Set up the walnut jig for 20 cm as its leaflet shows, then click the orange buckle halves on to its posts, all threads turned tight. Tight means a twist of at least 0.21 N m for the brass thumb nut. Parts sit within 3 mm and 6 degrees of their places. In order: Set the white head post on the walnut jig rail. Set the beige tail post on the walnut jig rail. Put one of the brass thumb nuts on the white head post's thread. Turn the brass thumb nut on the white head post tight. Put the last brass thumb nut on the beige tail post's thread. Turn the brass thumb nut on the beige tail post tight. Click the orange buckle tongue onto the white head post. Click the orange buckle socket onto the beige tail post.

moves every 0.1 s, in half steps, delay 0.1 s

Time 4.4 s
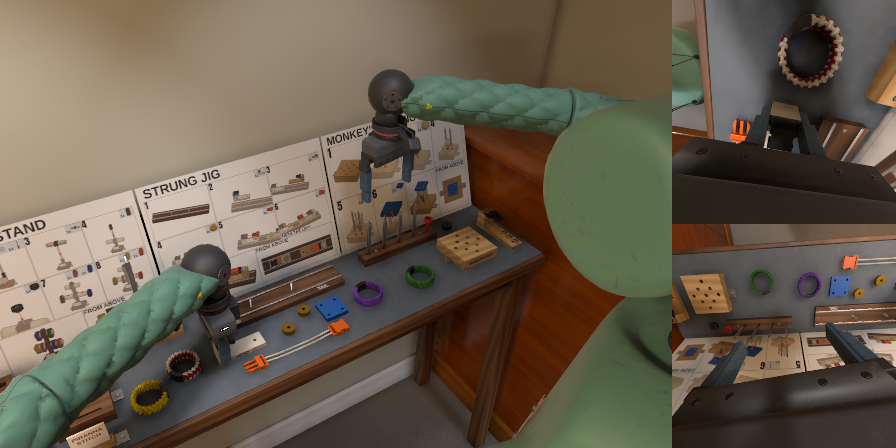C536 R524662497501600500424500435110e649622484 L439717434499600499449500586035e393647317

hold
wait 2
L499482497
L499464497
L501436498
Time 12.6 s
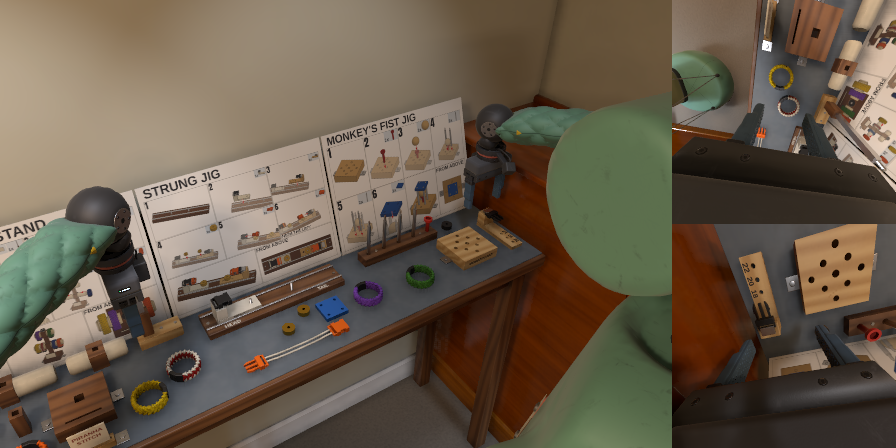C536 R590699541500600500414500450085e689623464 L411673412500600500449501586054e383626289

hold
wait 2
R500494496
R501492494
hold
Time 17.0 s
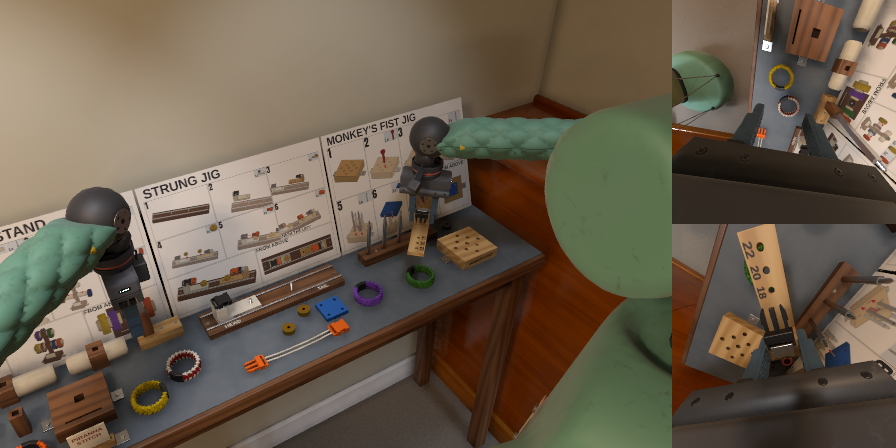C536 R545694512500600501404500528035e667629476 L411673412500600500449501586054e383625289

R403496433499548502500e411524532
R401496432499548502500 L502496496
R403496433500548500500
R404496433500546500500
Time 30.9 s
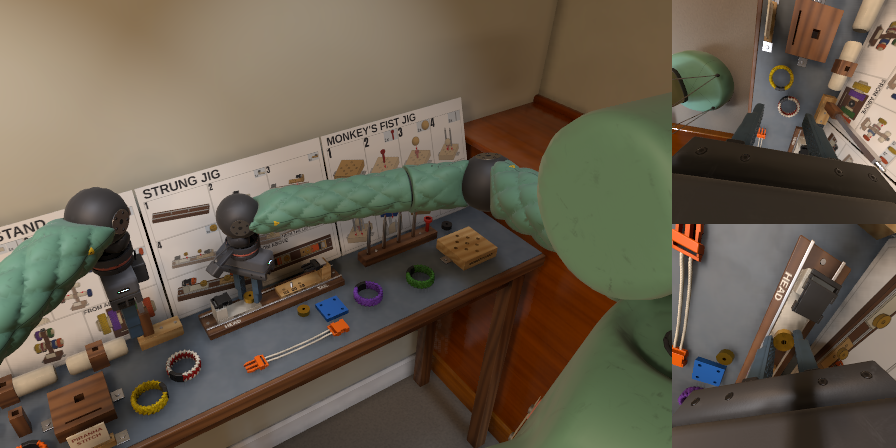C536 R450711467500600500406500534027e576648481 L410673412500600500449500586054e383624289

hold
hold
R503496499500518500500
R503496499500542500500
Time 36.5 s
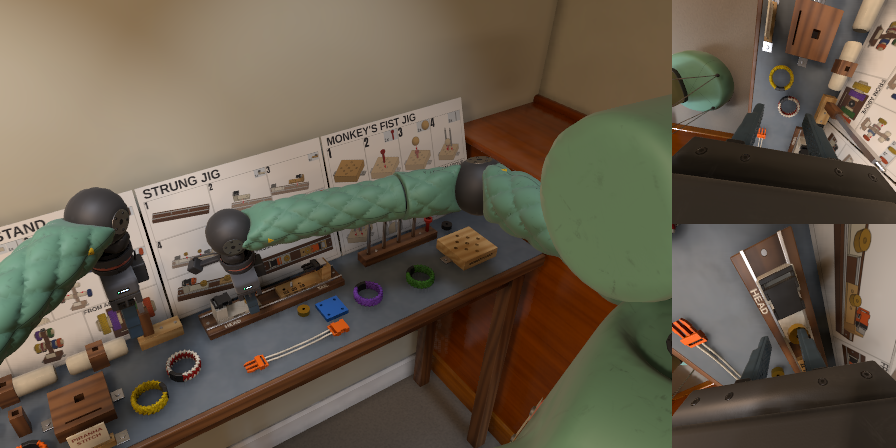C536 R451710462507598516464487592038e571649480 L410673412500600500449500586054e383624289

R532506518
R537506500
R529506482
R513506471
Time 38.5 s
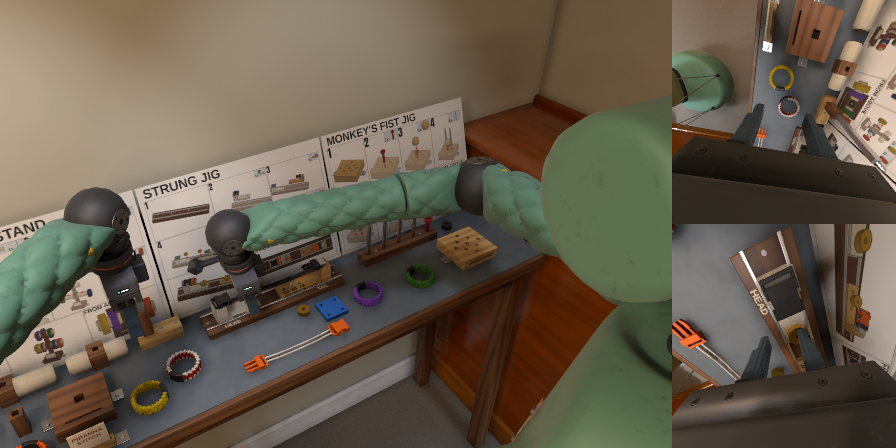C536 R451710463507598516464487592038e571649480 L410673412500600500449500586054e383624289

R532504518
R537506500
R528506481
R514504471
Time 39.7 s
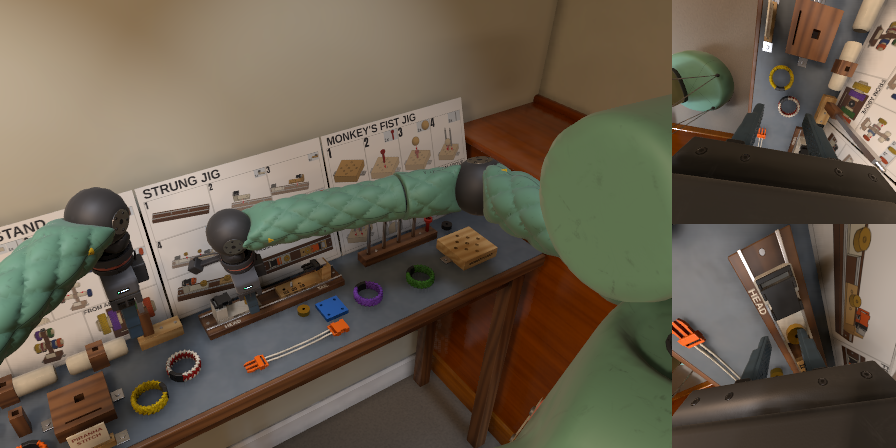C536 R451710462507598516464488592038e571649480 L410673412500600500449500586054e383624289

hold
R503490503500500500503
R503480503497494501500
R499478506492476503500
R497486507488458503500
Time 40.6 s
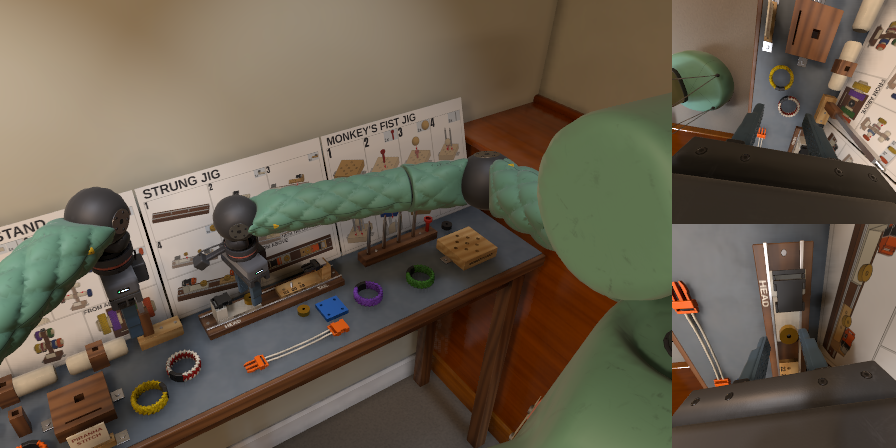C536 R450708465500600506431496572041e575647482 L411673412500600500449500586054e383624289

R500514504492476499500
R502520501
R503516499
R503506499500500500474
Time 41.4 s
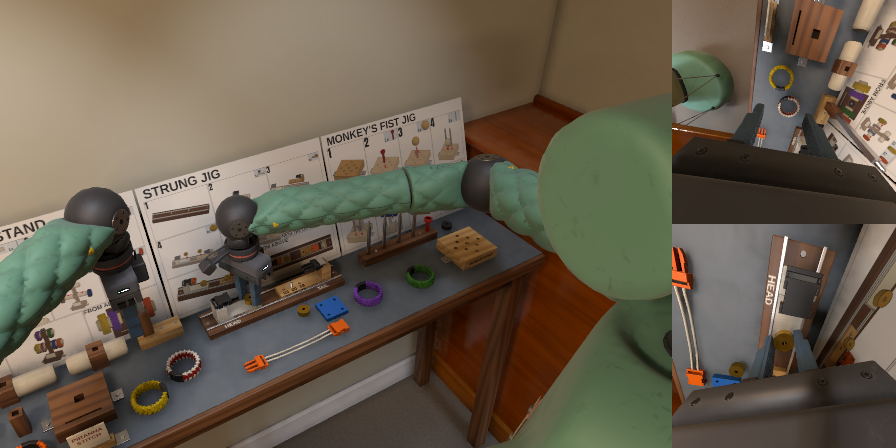C536 R450712467500600500418501557027e575648481 L410673412500600500449500586054e383624289

hold
R503498499502510501500
R503498499502520501500
R503498499499524502500
R503498499499524502500
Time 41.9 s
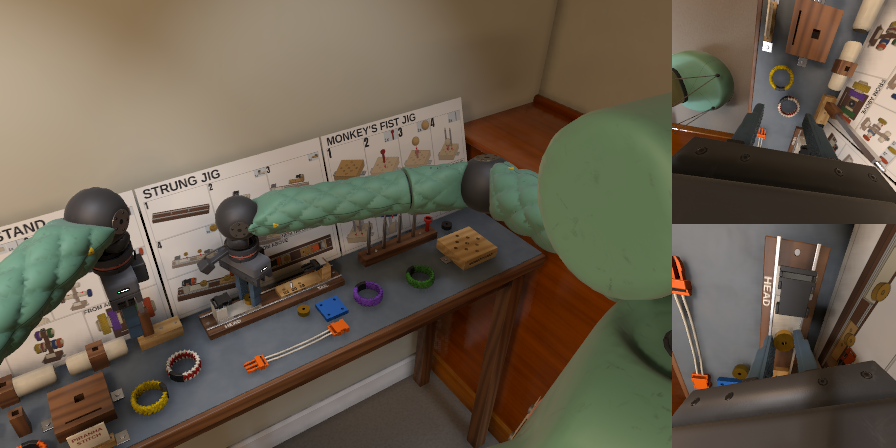C536 R449712467500600500421500562027e575648481 L410673412500600500449500586054e383624289

R503498499500524500500
R503498499500524500500
R503498499500524500500
R503498499500526500500
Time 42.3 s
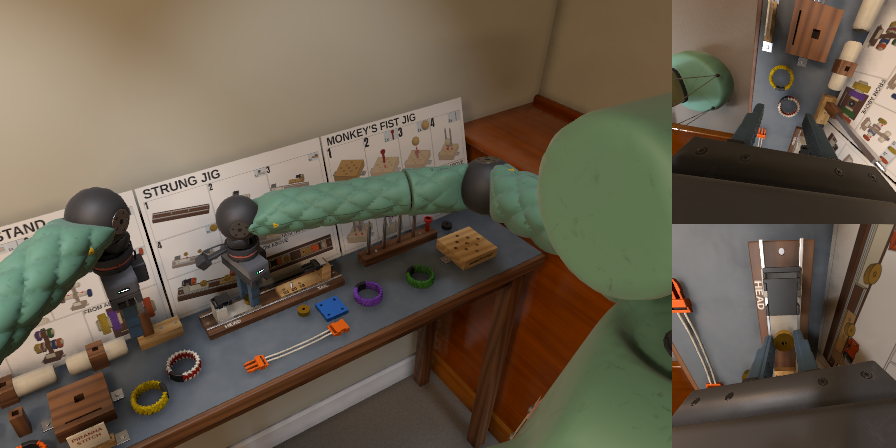C536 R449712467500600500435500576027e576650481 L410673412500600500449500586054e383624289

R503498499500526500500
R503498499500524500500
R503498499500524500500
R503498499500524500500
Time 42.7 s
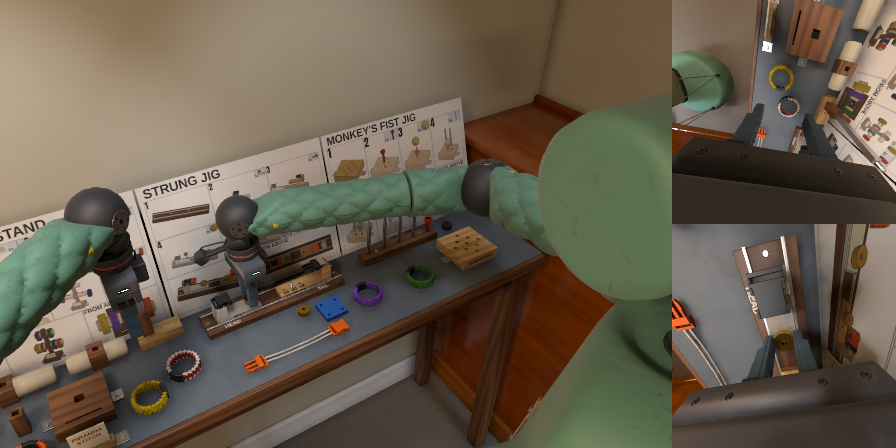C536 R449712467500600500449500586026e576651481 L410673412500600500449500586054e383624289

R503498499500518500500
R503498499500512500500
R503498499500510500500
R503498499500510500500
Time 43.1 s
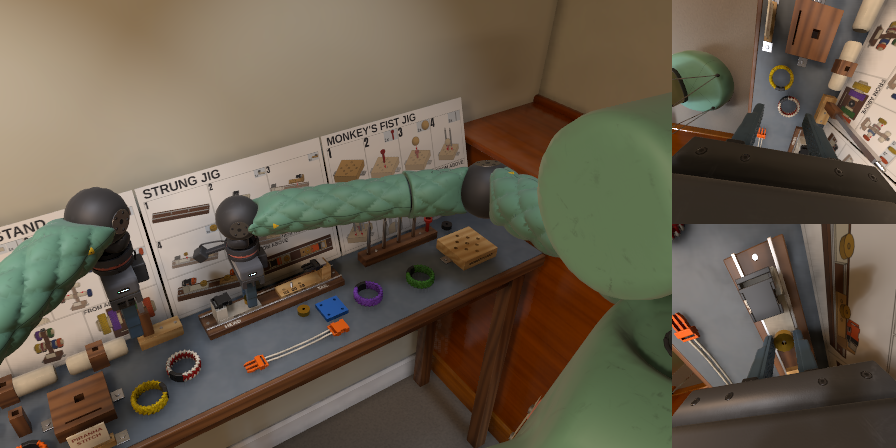C536 R449712467500600500459500591026e576651480 L410673412500600500449500586054e383624289

R503498499499510502500
R503496499500498500500
hold
hold
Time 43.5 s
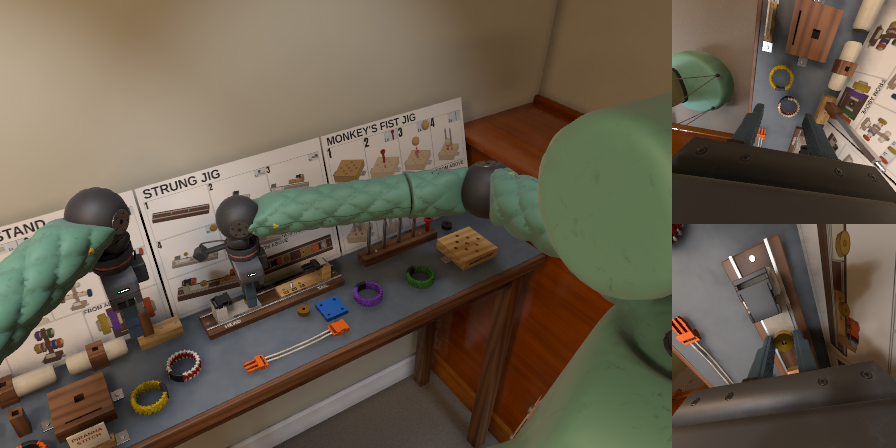C536 R449712467500600500460500592027e576652480 L410673412500600500449500586054e383624289

hold
hold
R503496499500500500515
hold
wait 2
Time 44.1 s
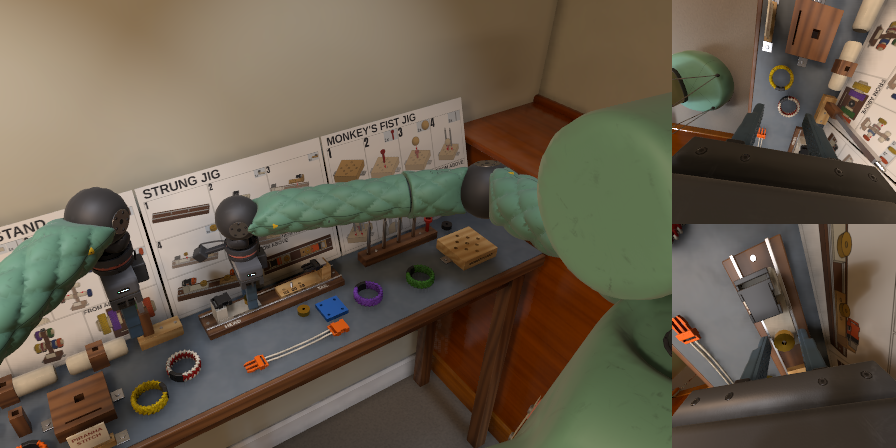C536 R449712467501600500460500592039e575651480 L410673412500600500449500586054e383624289

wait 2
R504484502
R504468500
R505440498499502502500
R512424497500506500500
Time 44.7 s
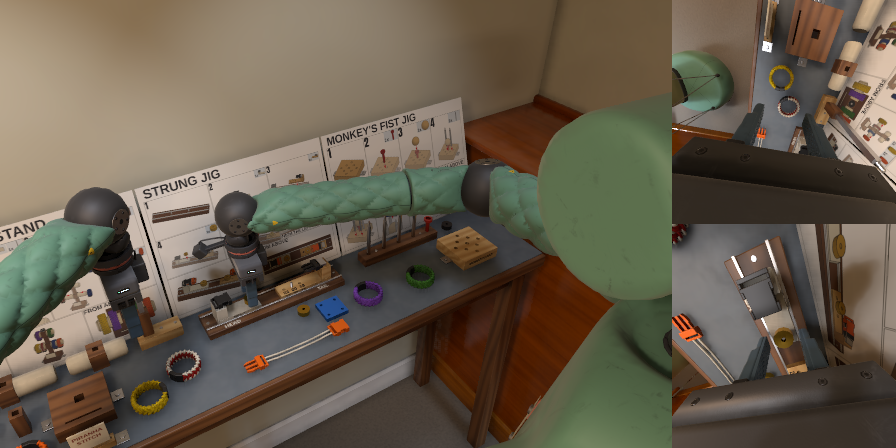C536 R450709467501600500460500592041e576650481 L410673412500600500449501586054e383624289

R529428497500522500500
R547448496500538500500
R570474495499554502500
R584488492499566502500
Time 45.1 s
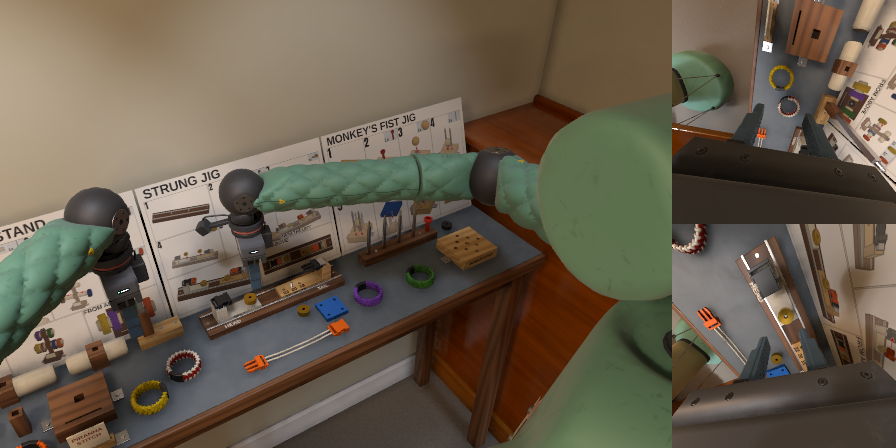C536 R455696466500600500474500597041e581645483 L410673412500600500449500586054e383624289

R590498493498570499500
R580500491498564499500
R564514492500552500500
R548526494500538500500
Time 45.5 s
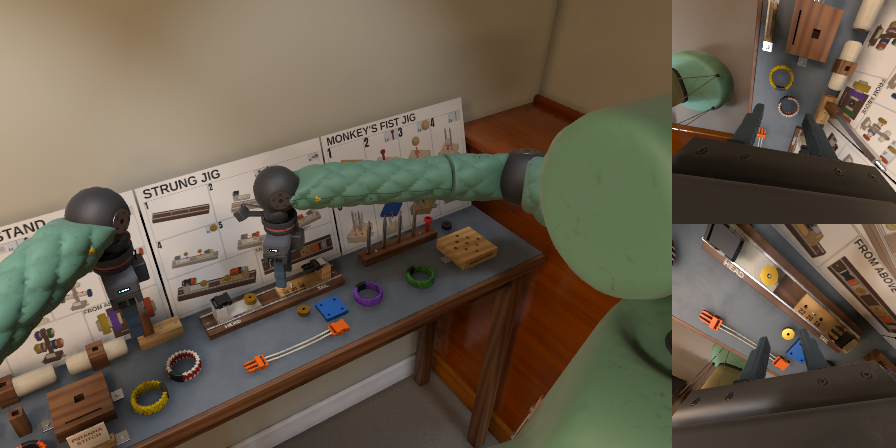C536 R471695465500600500520500598041e596648485 L411673412500600500449500586054e383624289

R528532497500520500500
R512530498500508500500
R503520497
R503508499
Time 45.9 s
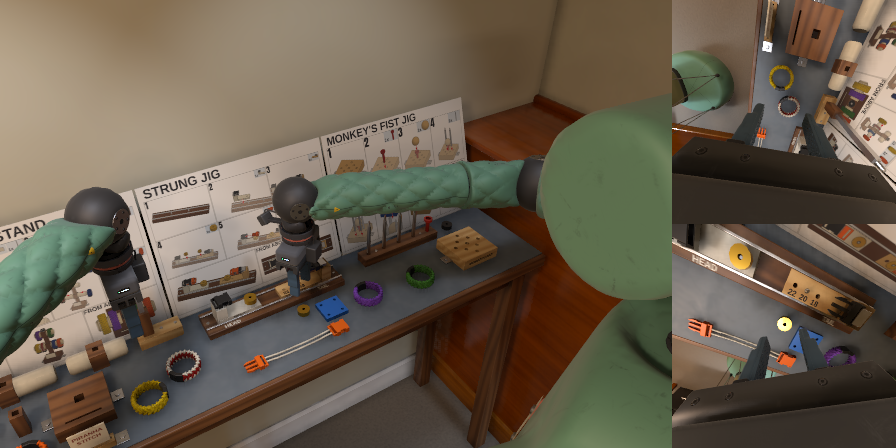C536 R478701464499600500538500593041e603651485 L411673412500600500449500586054e383624289

R503500499500500500500
hold
hold
hold
hold
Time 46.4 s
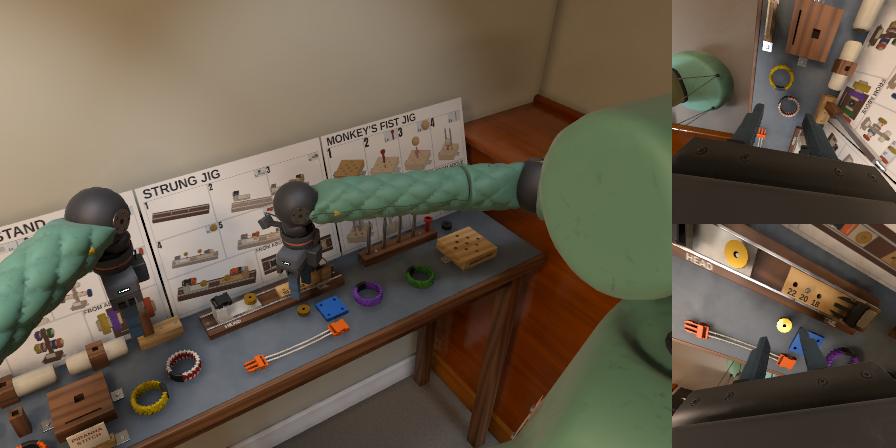C536 R478703464499600500538500592041e603652484 L411673412500600500449500586054e383624289

hold
R501496498
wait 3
R503510499500494500500
R503526497500488500500
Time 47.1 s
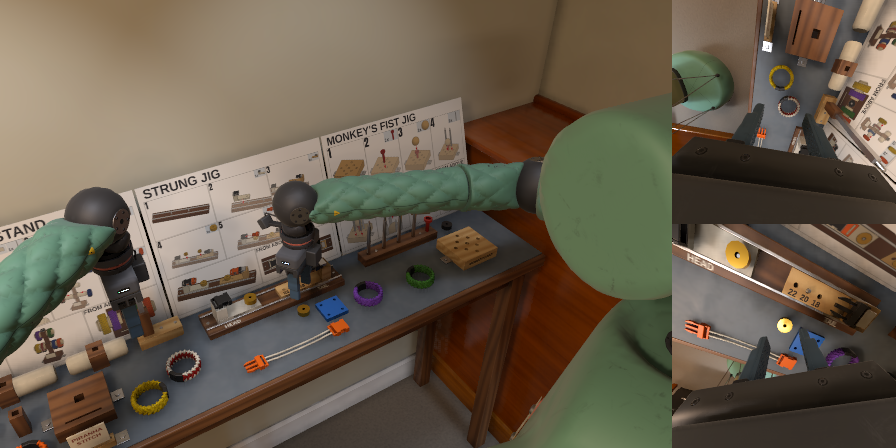C536 R478703464499600500538500593041e603652484 L411673412500600500449500586054e383624289

R505548498500484500500
R504560500500484500500
R503558499500490500500
R503548497
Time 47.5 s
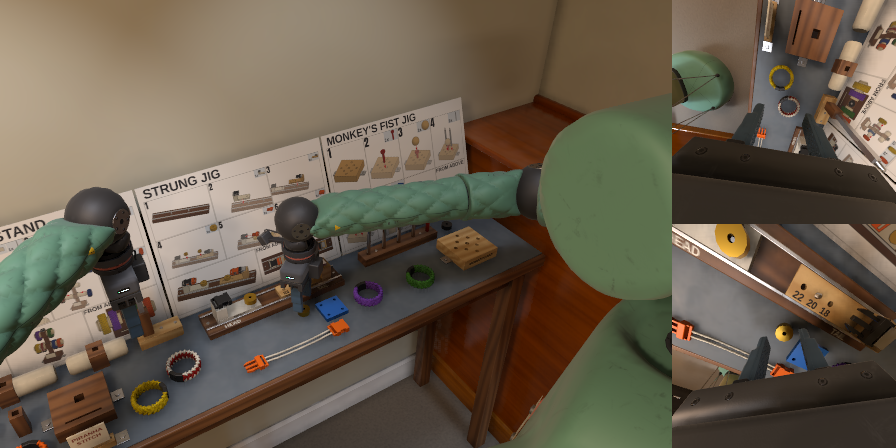C536 R478713464500600500528500596041e604655483 L411673412500600500449500586054e383624289

R503526499
R503510499500500500500
hold
hold
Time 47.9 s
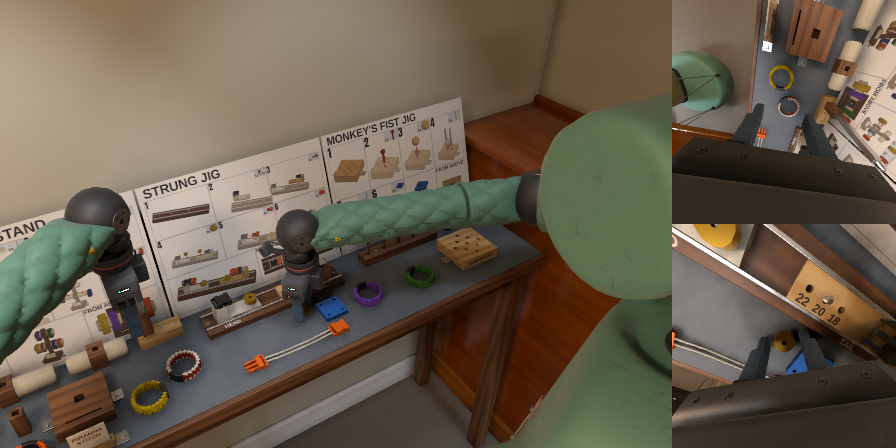C536 R478719464500600500527500596041e604658482 L411673412500600500449500586054e383624289

R501498498500500500474
hold
hold
hold
hold
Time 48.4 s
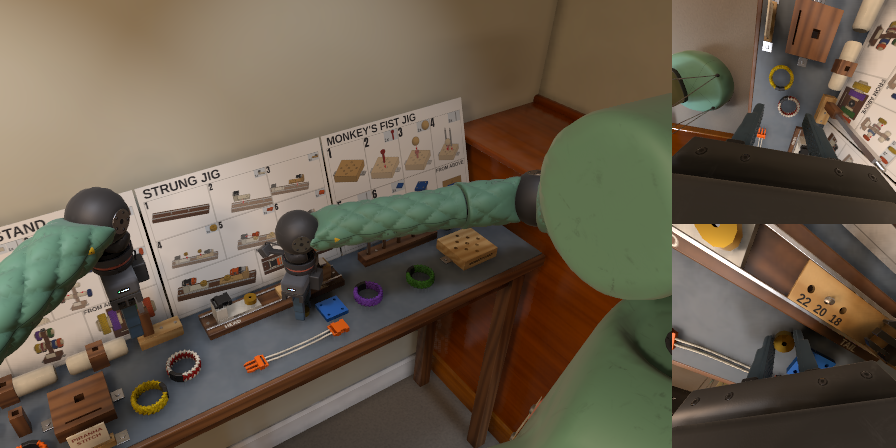C536 R478719464500600500527500596027e603658482 L411673412500600500449500586054e383624289

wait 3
R502482501
R502462501
R503428499
R503404499500498500500
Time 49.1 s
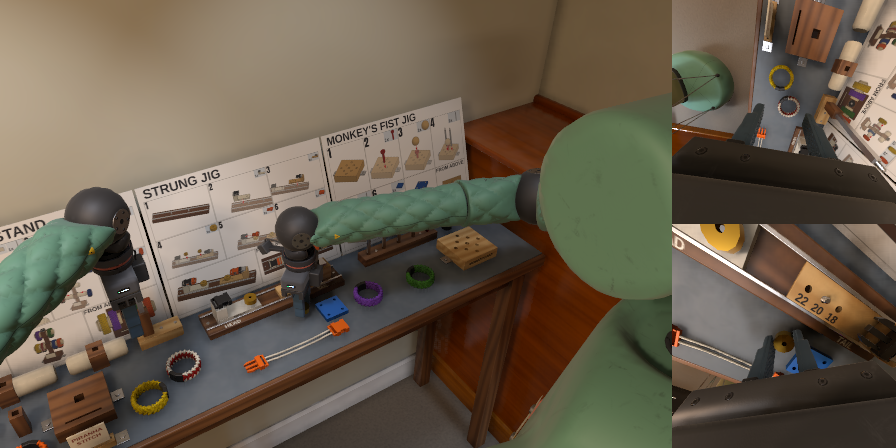C536 R478717464500600500527500596026e603657483 L411673412500600500449500586054e383624289

R500398504500486500500
R496420509500468500500
R492450518500448500500
R489478526500430500500
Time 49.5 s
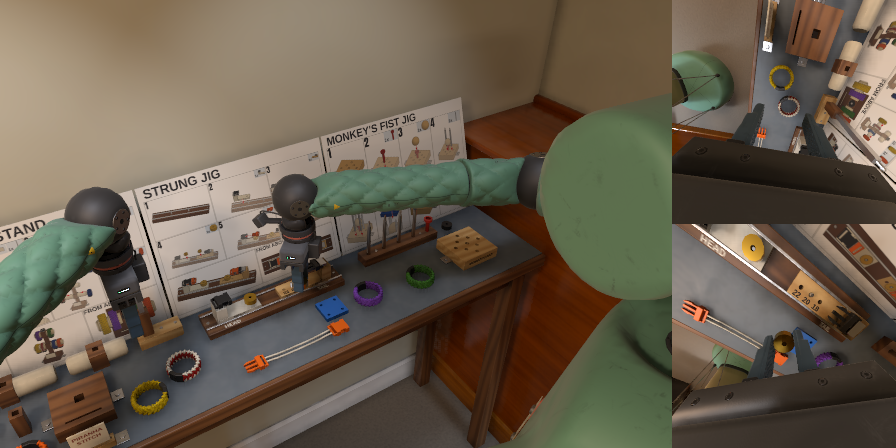C536 R478698465500600500516500599026e603649485 L411673412500600500449500586054e383624289

R490494528501422498500
R488496528500420500500
R488496528502418501500
R490496528502418501500
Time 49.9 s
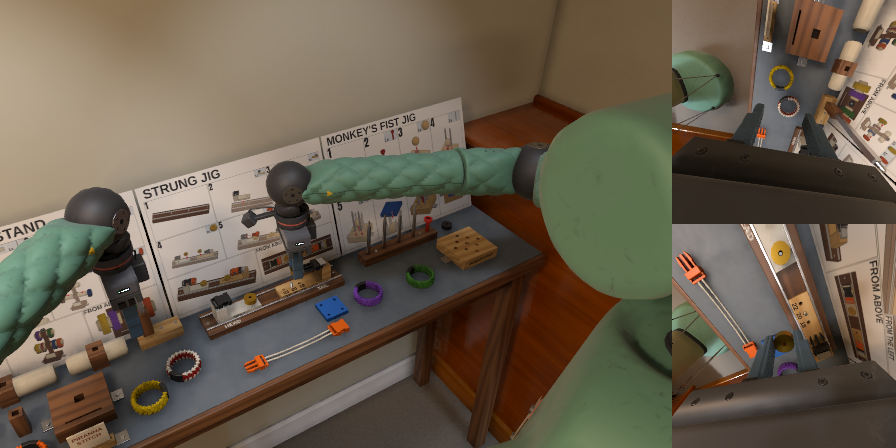C536 R475695470501600500464500593026e601645486 L410673412500600500449501586054e383624289

R490494528500420500500
R488496528500422500500
R491506522500434500500e480490500
R494514519502446501500
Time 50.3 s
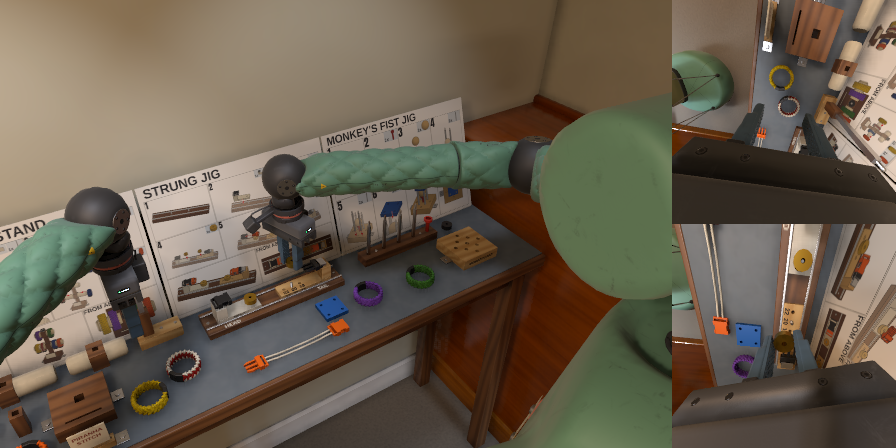C536 R472695476500600500419500558026e599641487 L411673412500600500449500586054e383624289

R497518512502466501500
R500522504500484500500
R502516501
R502506501
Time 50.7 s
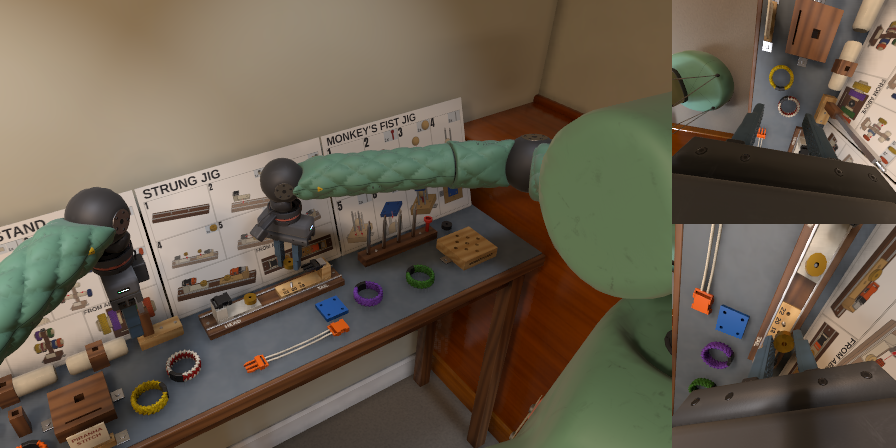C536 R471699479500600501406500534026e598641487 L411673412500600500449500586054e383624289

R503500499
hold
hold
hold
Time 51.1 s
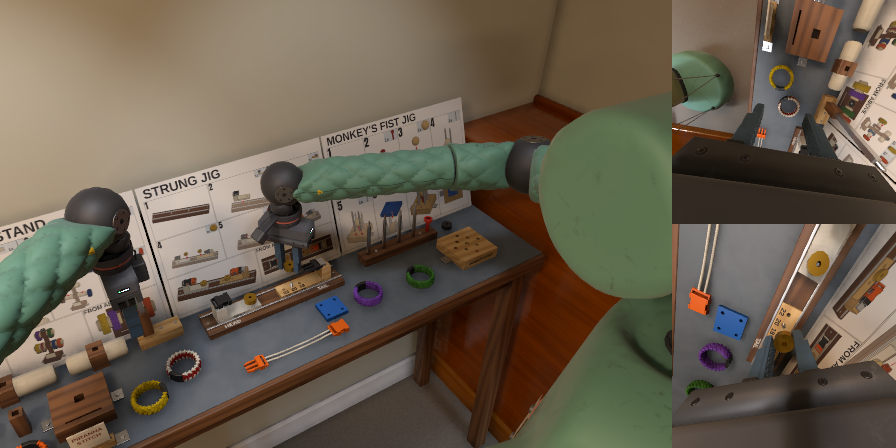C536 R471701479500600500406500534026e598642487 L411673412500600500449500586054e383624289

hold
R501512498500498500500
R502526496
R502536496
R502534496499500502500
R503526499
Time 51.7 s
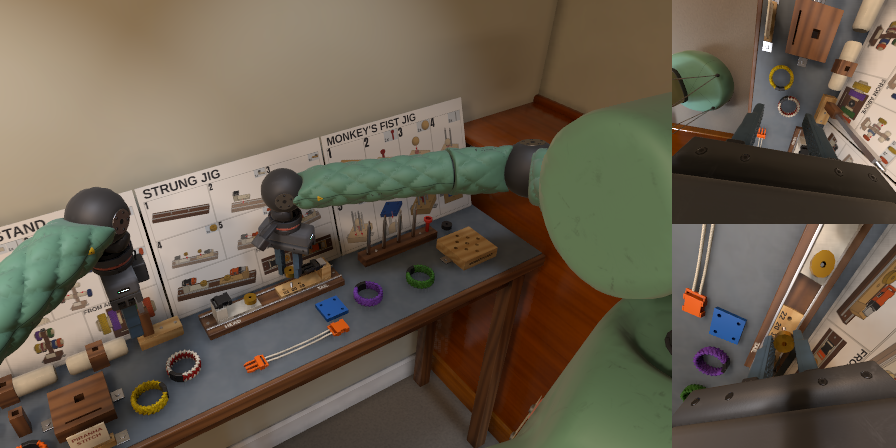C536 R471705479501600500406500533026e598644486 L411673412500600500449500586054e383624289

R503514499
R503508499
R503508499
R503508499
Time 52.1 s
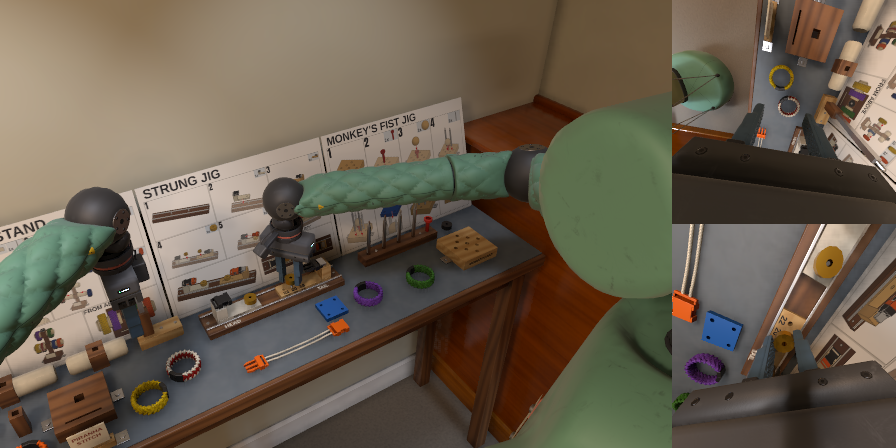C536 R471710479500600500406500533026e598646486 L411673412500600500449500586054e383624289

R501506498
hold
hold
hold
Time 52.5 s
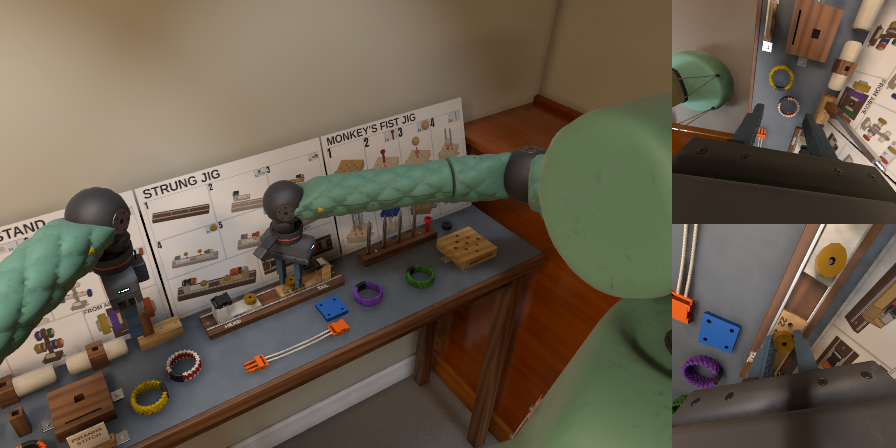C536 R471712479500600500406500534027e598646486 L411673412500600500449501586054e383624289

R502498496500518500500
R502498496500542500500
R501498498499568502500
R501498498499586502500
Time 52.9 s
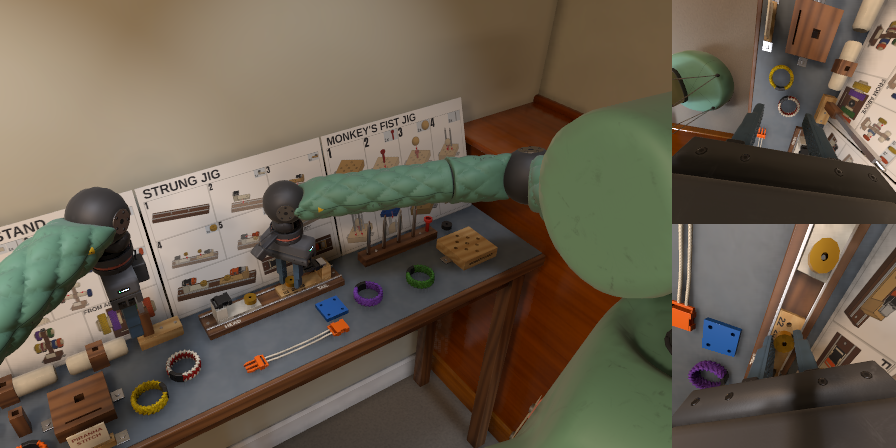C536 R471712479500600500411500546026e598647485 L411673412500600500449500586054e383624289

R501498498500598500500
R501498498500604500500
R501498498499600502500
R503498497499588502500
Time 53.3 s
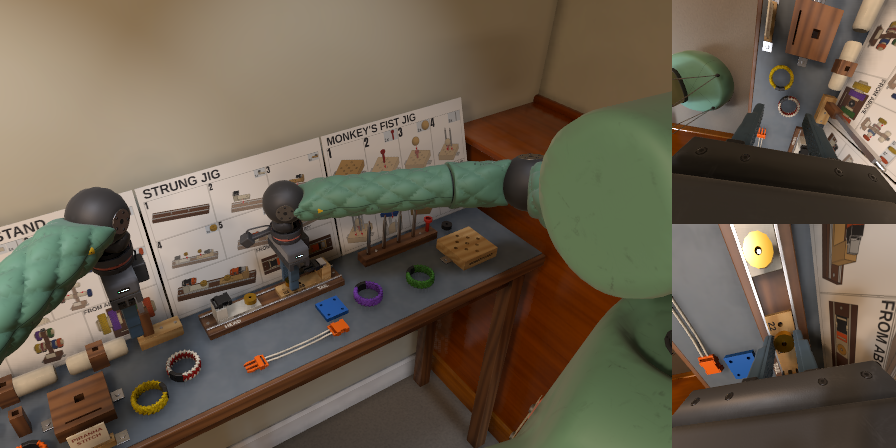C536 R471712479500600500450500587026e598651484 L411673412500600500449500586054e383624289

R503498497499564502500
R503498497500540500512
hold
R502496496500506500500
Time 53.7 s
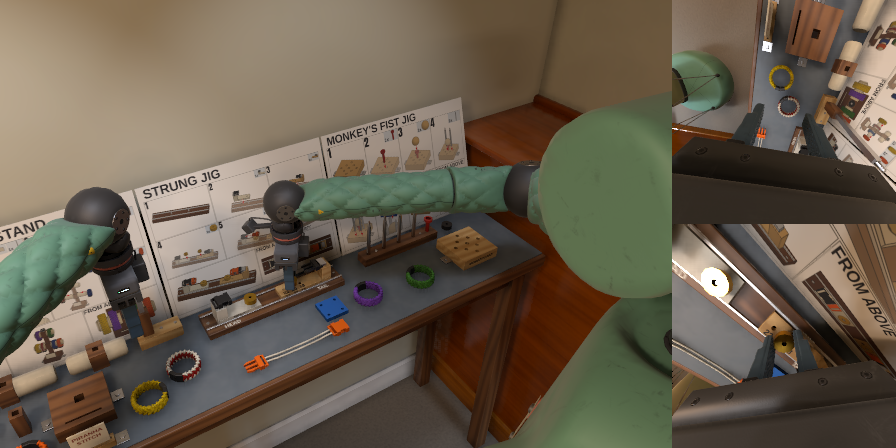C536 R471712479499600500503500600026e598654484 L410673412500600500449500586054e383624289

hold
R500494500
R502484501
R503472499500498500500
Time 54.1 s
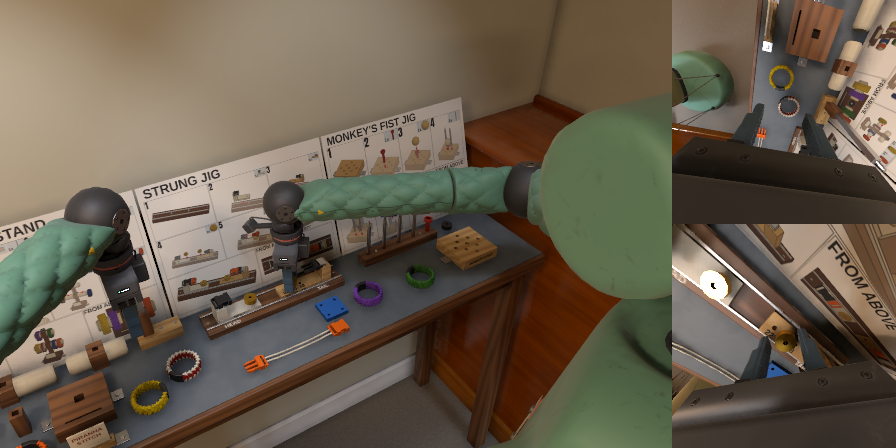C536 R471712479500600501508500600038e598654483 L411673412500600500449500586054e383624289

R502470496503488503500
R501480494506478507500
R498492490511462511500
R497496488513450516500
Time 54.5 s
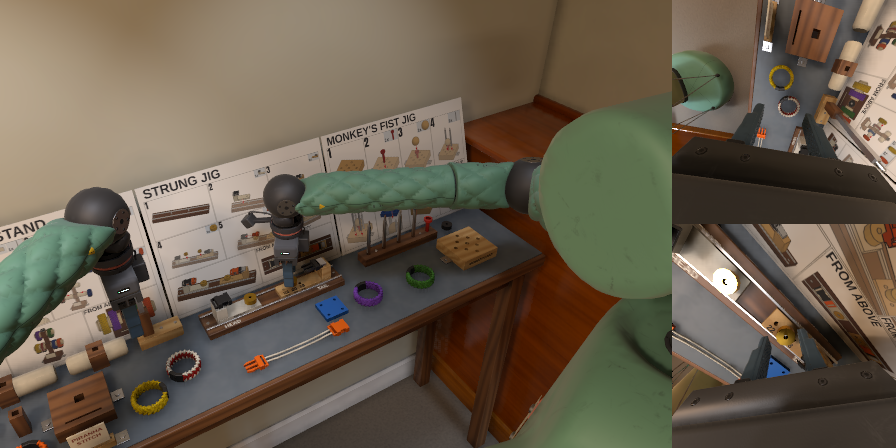C536 R471707479498600502500498600038e599652484 L411673412500600500449500586054e383624289

R497500488513452516500
R499504491508464512500
R499512493503480508500
R503516497
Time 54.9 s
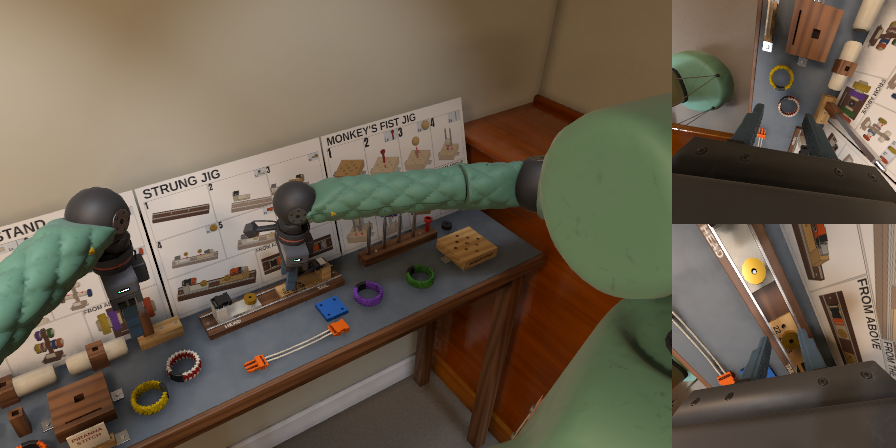C536 R470707476486599507470489595038e604652485 L411673412500600500449500586054e383624289

R514512497
R527504494500500500500
R525504482
R513504471
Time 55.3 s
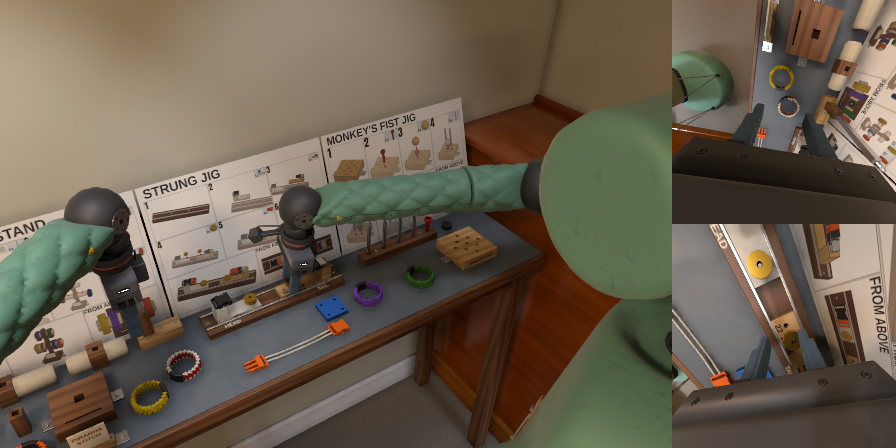C536 R471709476484598508466487593039e607652484 L410673412500600500449500586054e383624289

R492504473
R476504479
R470504498
R476504516
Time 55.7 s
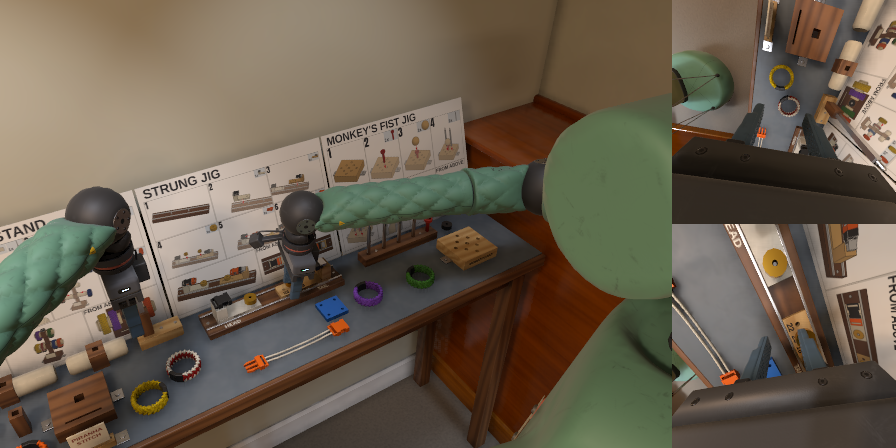C536 R471709471484598508467487593039e605653484 L411673412500600500449500586054e383624289

R495504528
R512504529
R527504518e516496503
R535504500
